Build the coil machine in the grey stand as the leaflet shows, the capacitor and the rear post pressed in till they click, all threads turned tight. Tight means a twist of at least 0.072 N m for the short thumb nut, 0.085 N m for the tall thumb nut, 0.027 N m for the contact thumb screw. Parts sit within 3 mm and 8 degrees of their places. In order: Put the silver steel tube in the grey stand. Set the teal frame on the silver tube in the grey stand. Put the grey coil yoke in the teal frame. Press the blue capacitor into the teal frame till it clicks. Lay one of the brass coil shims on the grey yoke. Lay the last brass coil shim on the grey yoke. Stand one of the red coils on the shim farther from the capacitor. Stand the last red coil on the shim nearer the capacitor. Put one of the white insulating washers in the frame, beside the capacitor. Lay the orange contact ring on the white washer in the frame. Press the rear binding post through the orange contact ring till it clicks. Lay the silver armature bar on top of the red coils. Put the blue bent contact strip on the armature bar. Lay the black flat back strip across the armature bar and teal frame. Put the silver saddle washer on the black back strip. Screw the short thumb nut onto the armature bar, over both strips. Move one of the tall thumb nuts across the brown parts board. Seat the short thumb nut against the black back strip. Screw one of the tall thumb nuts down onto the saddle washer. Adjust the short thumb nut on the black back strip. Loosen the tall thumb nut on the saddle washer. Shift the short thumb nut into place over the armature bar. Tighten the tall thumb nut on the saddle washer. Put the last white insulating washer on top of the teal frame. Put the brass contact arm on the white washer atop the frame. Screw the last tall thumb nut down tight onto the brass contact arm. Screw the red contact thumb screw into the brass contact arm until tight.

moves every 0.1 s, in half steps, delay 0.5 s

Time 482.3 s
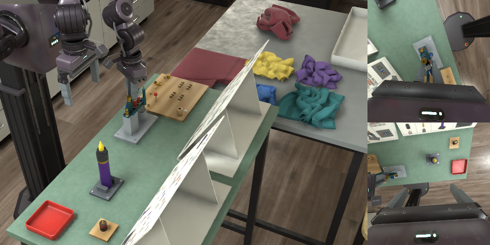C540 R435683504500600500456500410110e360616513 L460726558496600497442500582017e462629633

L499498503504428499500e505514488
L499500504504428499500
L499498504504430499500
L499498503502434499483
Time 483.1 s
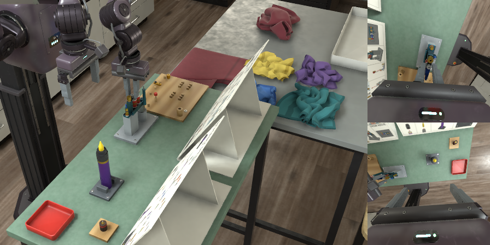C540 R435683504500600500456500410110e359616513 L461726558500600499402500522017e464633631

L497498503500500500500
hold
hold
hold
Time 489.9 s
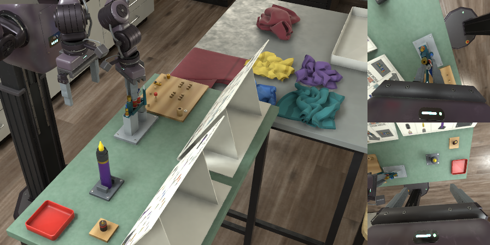C540 R435683504500600500456500410110e359615513 L460726558500600500441500581018e461629630

L498496501500432500500
L499498503500432500500
L499498503500432500500
L499500503500428500500e509516495
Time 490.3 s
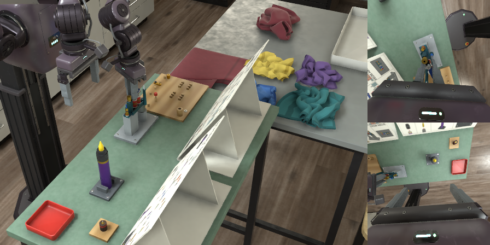C540 R435683504500600500456500410110e359615513 L460726559500600500434500575018e462630631

L499500503499430498489
L499498503499456498500
L499498504
hold
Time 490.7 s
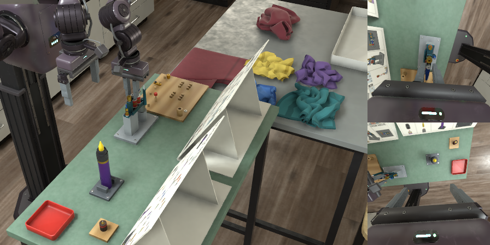C540 R435683504500600500456500410110e359615513 L460726558500600500408500538018e465634631

hold
hold
hold
L499498503500500500496
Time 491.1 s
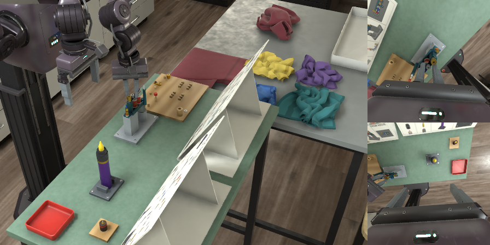C540 R435683504500600500456500410110e359615513 L460726558500600500401500486018e466637631

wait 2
L499500503500530500500
L499500503500558500500
L497500505500570500500e486484496
L497500503500572500500
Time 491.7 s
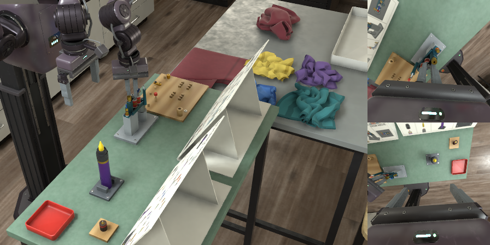C540 R435683504500600500456500410110e359615513 L461726559500600500401500485010e467637631

L499500503500572500500
L499500503501572502500e486482496
L499500504501572502500
L499500504500566500500
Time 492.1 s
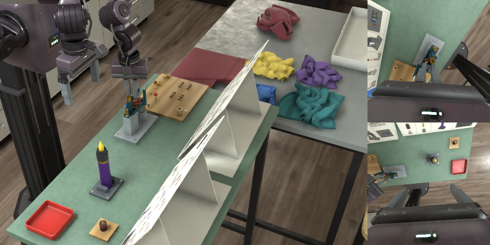C540 R435683504500600500456500410110e359615513 L461726558500600500401500514011e466635631

L499500504500540500500
hold
hold
L497500503500500500510
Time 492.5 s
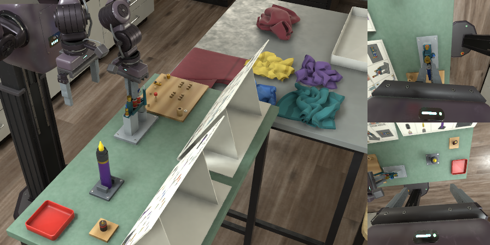C540 R435683504500600500456500410110e359615513 L461726558500600500423500564011e463631631

L497500503500500500507
hold
hold
hold
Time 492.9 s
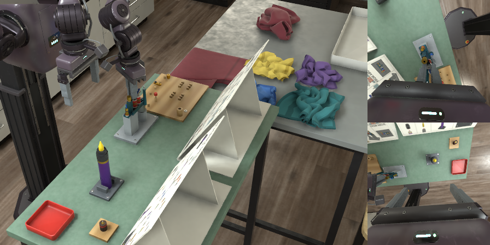C540 R435683504500600500456500410110e359615512 L461726559500600500441500581011e461629630

hold
L501496504
L501490504
L499484503498498501500
L499480503498484501500
L499476503499470498504
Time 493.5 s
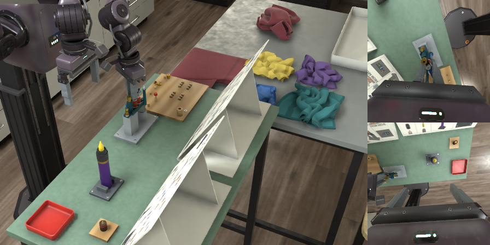C540 R435683504500600500456500410110e359615512 L460726558500600500441500581018e461629630

L497480499499462498500
L499486496500458500506e498504492
L498492494500458500500
L496496495500464500500
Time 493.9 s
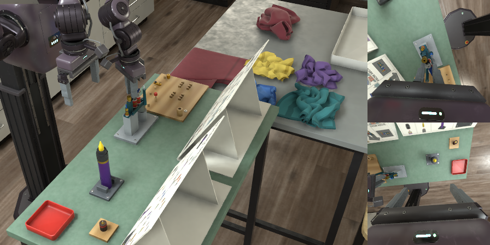C540 R435683504500600500456500410110e359615512 L460724558499600500440500580018e461629631

L497498499500480500500
hold
hold
L496500501500540500500
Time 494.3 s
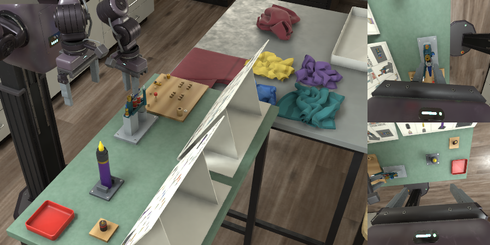C540 R435683504500600500456500410110e359615513 L460720558500600500418500558024e461629631

L495500497500580500500
L494498495500592500500e474478489
L494498495500594500500
L497498499500594500500
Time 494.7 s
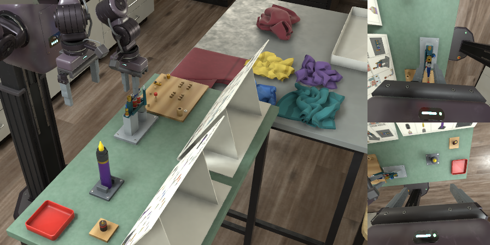C540 R435683504500600500456500410110e359615513 L460720557500600500411500546024e461630630

L497500499501592502500
L497498499501592502500e472482492
L497498497498592501500
L495498497498594501500
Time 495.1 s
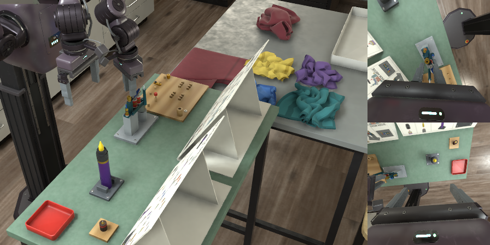C540 R435683504500600500456500410110e359615513 L459720555500600500450500587024e458627629

L493500498500586500500
L496506499500554500500
L499512503
L501514502
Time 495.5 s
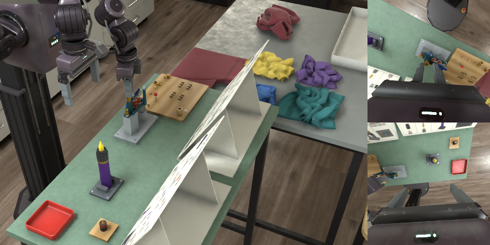C540 R435683504500600500456500410110e360615513 L459720554500600501520499598024e452622628

L501512502
L499506503e498502494
L497504505500500500476
hold
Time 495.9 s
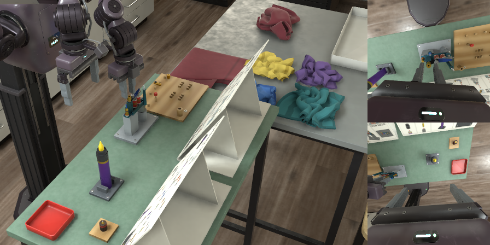C540 R435683504500600500456500410110e360615513 L458721553500600501565500576024e447620626

hold
hold
hold
hold
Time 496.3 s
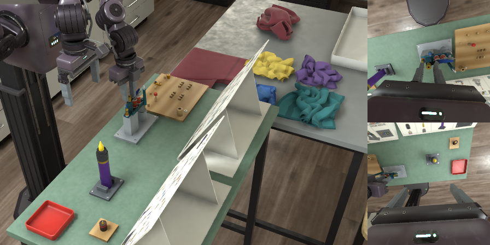C540 R435683504500600500456500410110e360615513 L458724553500600501565500576024e448620625

hold
hold
L499498503497458499500
L499498503499416498500
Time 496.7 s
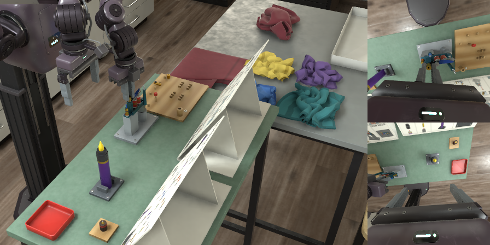C540 R435683504500600500456500410110e360615513 L458724553500600501565500576013e447620625

L499498503500402500500
L499498503500400500500e525522499
L499498503500400500500
L499498503499400498500
L499498504499400498500
L499498504500400500500e520524498
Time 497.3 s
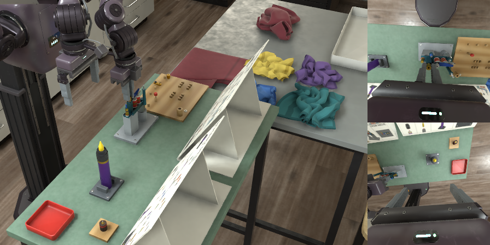C540 R435683504500600500456500410110e360615513 L458724553500600500538500592012e451622626

L499498503500402500500
L499500503500402500500
L497498503500400500500e518526497
L497498505500400500500e511518496
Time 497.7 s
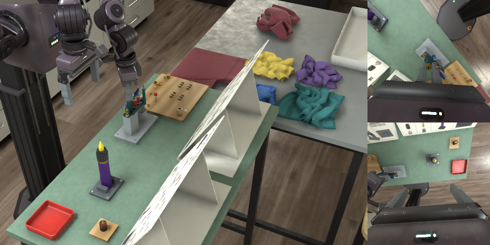C540 R435683504500600500456500410110e360615513 L458724553500600500464500593012e457628626

L499498504500402500500e503508497
L499498503500402500500e501506496
L497498503500402500500e499504496
L497498505500408500510
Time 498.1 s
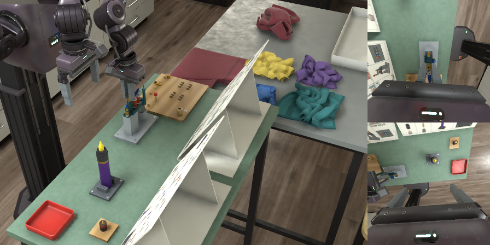C540 R435683504500600500456500410110e359615513 L458724553500600500409500542012e461633626

L497498505500442500500
hold
L499500503500498500500
hold
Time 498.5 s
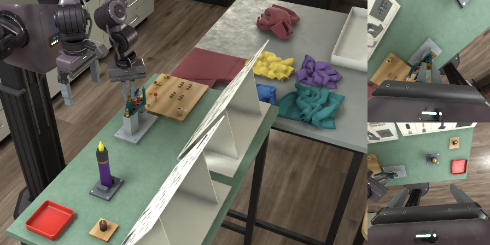C540 R435683504500600500456500410110e359616513 L458724553500600500405500468012e463635626

hold
hold
L499488504500518500500e492486500
L500480508500536500500e489478504
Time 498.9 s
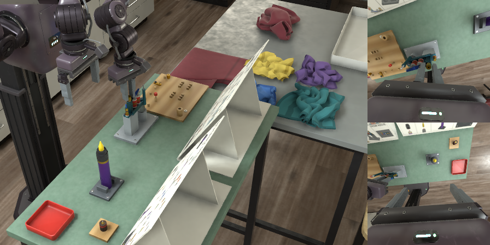C540 R435683504500600500456500410110e359616513 L458724553500600500429500430022e464637626

L501484510500552500500e490480507
L502492512500562500500e490482507
L504494513500566500500e490482507
L504496513500566500500e492484507
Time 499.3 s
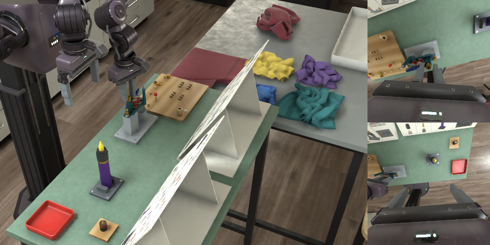C540 R435683504500600500456500410110e359616513 L458724553500600500427500431022e464637626

L504496511500566500500e492484507
L502498512500566500500e489484506
L503500516500566500500e490486507
L505500515500562500500e492486509
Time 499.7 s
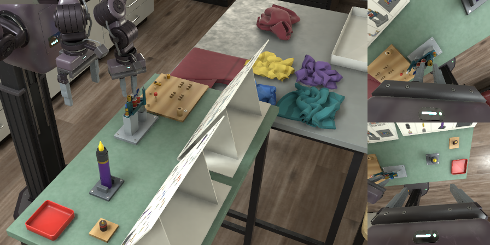C540 R435683504500600500456500410110e359616513 L459721555500600500406500467022e462632628

L504500511500538500500
hold
hold
L499498503
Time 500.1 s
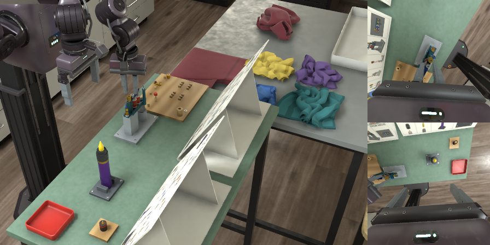C540 R435683504500600500456500410110e360615513 L460721557500600500402500518022e460628630

L497500503
L497506503
L499512504
L499514504
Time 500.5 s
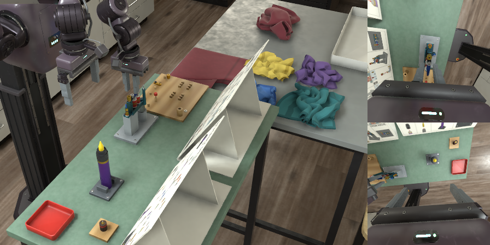C540 R435683504500600500456500410110e359615513 L461721558500600500408500540022e459626632

L497514503
L497514503
L497512503
L499506503
hold
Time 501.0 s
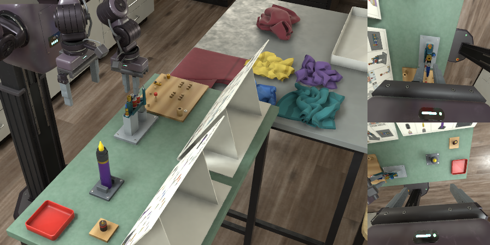C540 R435683504500600500456500410110e359615513 L460722558500600500408500540022e459627631

hold
L497498503500500500485
hold
hold
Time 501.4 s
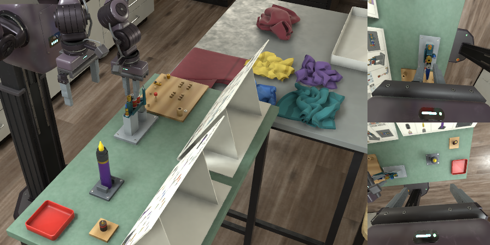C540 R435683504500600500456500410110e359615513 L460726559500600500408500540022e460628631

hold
hold
hold
L499500503498500501496
hold
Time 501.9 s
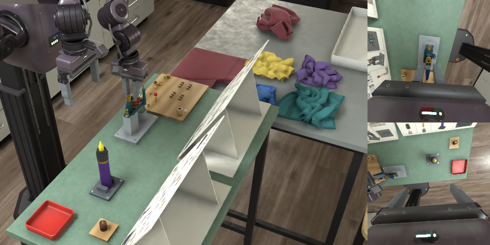C540 R435683504500600500456500410110e359615513 L460726558500600500408500540018e460629630

hold
hold
hold
hold
hold
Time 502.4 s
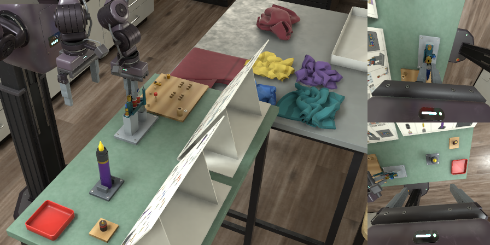C540 R435683504500600500456500410110e359615513 L460726558500600500408500540011e460629631

L501498504500504500500
L501498504500508500500
L501498502500508500500
L501500502500508500500
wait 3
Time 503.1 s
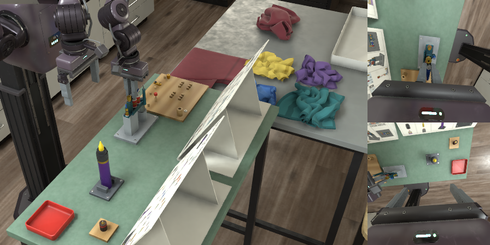C540 R435683504500600500456500410110e360615513 L460726558500600500408500540011e460629631

L499498503500502500500
L499498503500506500500
L501498502500506500500
L501500502500504500500
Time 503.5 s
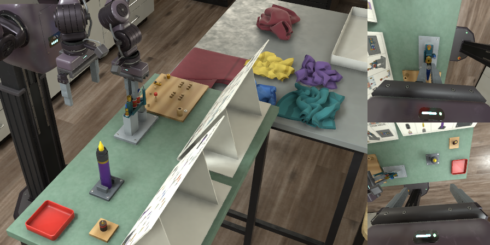C540 R435683504500600500456500410110e359615513 L460726558500600500411500546011e460628631

hold
L499500503500502500500
hold
hold
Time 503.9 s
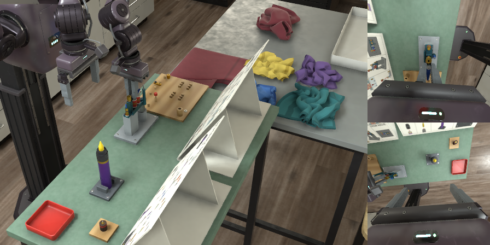C540 R435683504500600500456500410110e360615513 L460726558500600500412500548011e460628630

L499500504498500501510
L499500504498500501507
hold
hold
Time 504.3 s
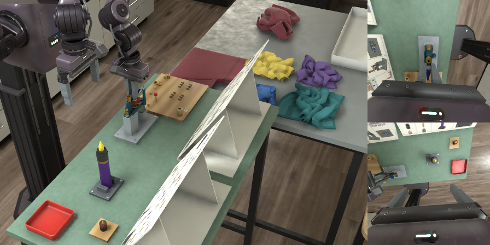C540 R435683504500600500456500410110e359615513 L461726558500600500413500550011e460628630

hold
L499498503
L499490503
L499478503499498498500
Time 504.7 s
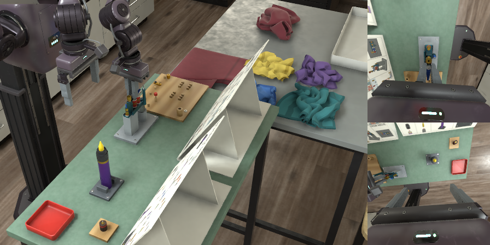C540 R435683504500600500456500410110e360615513 L461726558499600500413500550011e460628631

L495472497499492498500
L491476490500484500500
L488484483500480500505
L487494479500482500500e488504474
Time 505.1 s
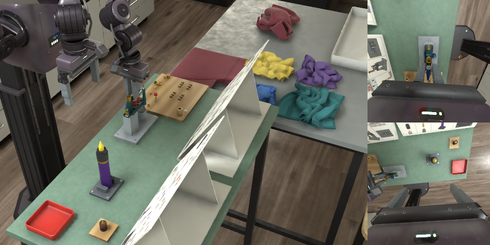C540 R435683504500600500456500410110e359615513 L461726558499600500413500550018e460628631

L489500485500488500500
L494500495500494500500
hold
hold
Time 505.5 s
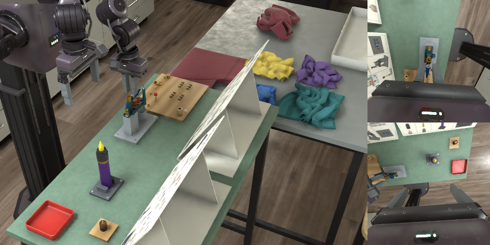C540 R435683504500600500456500410110e359615513 L460721556500600500409500542018e459627631

hold
hold
hold
L499506503
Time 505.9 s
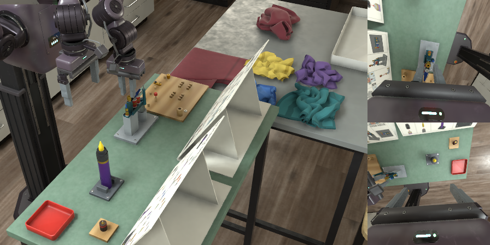C540 R435683504500600500456500410110e360615513 L458721553500600500406500535023e457627627

L499512503
L499514504
L499512504
hold
L499500503
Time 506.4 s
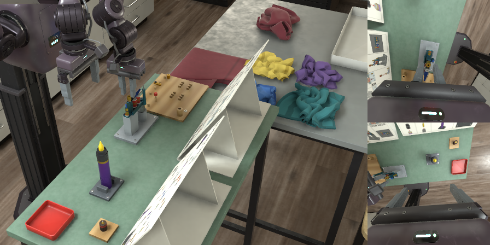C540 R435683504500600500456500410110e360615513 L458721553500600500406500535023e457627627

L499498503500500500485
hold
hold
hold
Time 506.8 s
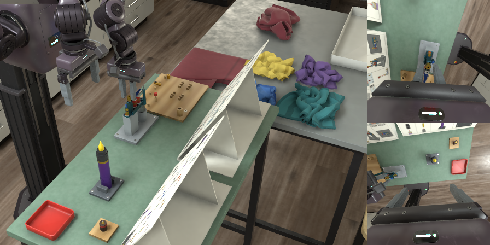C540 R435683504500600500456500410110e359615513 L458724553500600500406500535023e458629627

hold
hold
L499500504500546500495
L499500504500594500500e475480495
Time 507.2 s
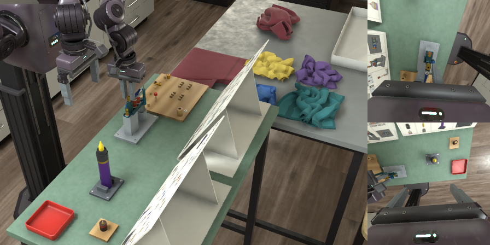C540 R435683504500600500456500410110e359615513 L458724553500600500406500535016e458629626

L499500503500608500500
L499500503500608500500
L499498504500608500500e468476493
L499498504500608500500
L499498503500608500500
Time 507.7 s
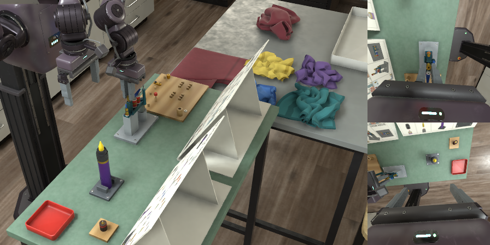C540 R435683504500600500456500410110e359615513 L458724553500600500412500548013e457628626

L499498503500608500500e481490493
L499498504500608500500e492498496
L499498503500610500500e497502497
L499498503500610500500e501504496
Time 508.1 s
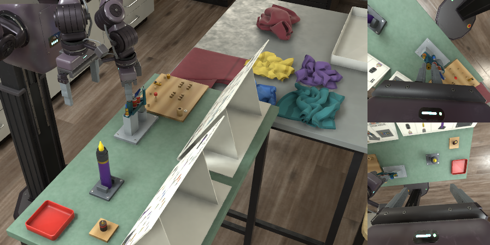C540 R435683504500600500456500410110e360615513 L458724553500600500487500599013e451622626

L499498503501608502500e501502496
L499498503501608502500e501502496
L499498503498610501500e501502497
L499498503498610501500e501504497
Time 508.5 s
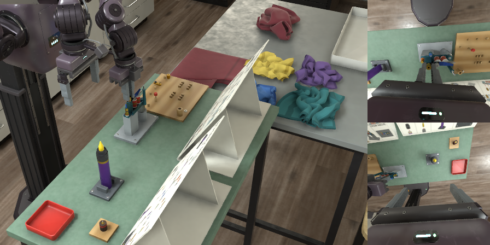C540 R435683504500600500456500410110e360615513 L458724553500600500565500576013e446620625

L499498504500610500500e503506497
L499500504501610502500e503504495
L497500505501610502500e503504495
L497500503500610500500e498504494
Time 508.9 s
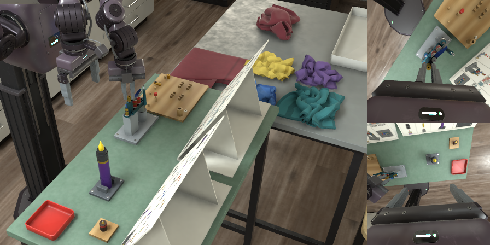C540 R435683504500600500456500410110e360615513 L458724553500600500600500503012e446619625

L497500503500610500500e496502493
L499498503500610500500
L499500504500602500500
L499500504500564500500
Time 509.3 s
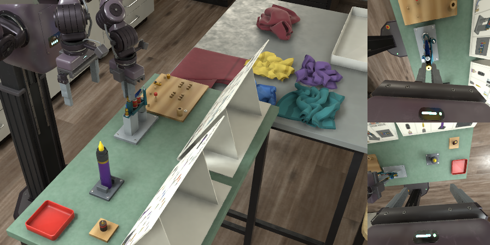C540 R435683504500600500456500410110e360615513 L458724553500600500569500428013e446619625

hold
L499498504
hold
L499498504500500500510
